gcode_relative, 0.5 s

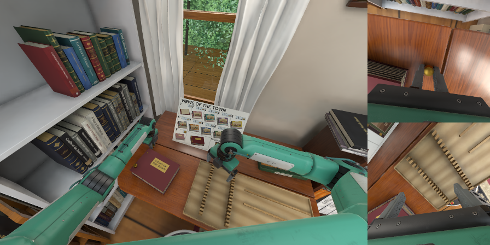R 411 -179 185, 1 1 -100, -84 -54 -1, 110. L 691 157 13, 0 1 -100, 88 -48 -1, 21. Base. Head -6 45. Camera 138 19 775, 70 -9 -71, -10 -99 2

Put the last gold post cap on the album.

T2 G91 G1 X-8.9 Y1.9 Z69.8 A-0.2 B-0.1 C22.0 S0.0
